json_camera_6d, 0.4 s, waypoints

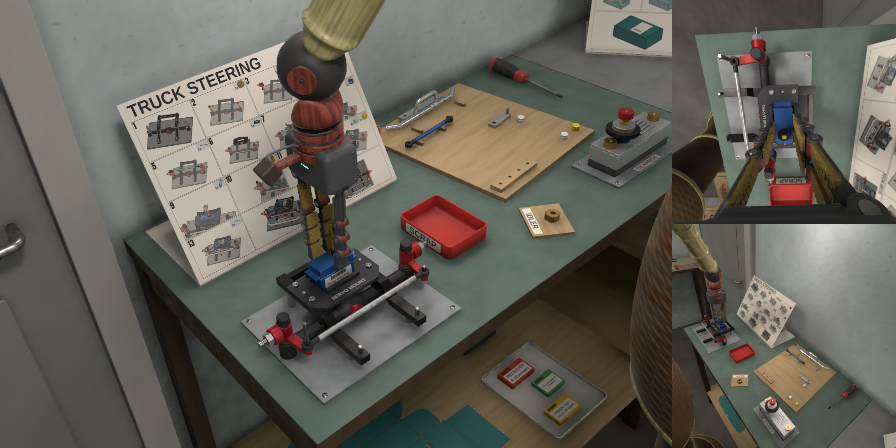R -7 34 995, 8 79 61, -62 -44 65, 29. Base. Camera 1621, -7 -79 -61
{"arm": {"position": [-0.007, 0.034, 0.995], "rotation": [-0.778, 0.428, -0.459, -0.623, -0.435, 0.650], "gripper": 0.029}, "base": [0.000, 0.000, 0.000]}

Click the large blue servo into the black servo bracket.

{"arm": {"position": [-0.006, 0.042, 1.002], "rotation": [-0.777, 0.427, -0.462, -0.624, -0.433, 0.650], "gripper": 0.001}, "base": [0.001, 0.000, 0.000]}
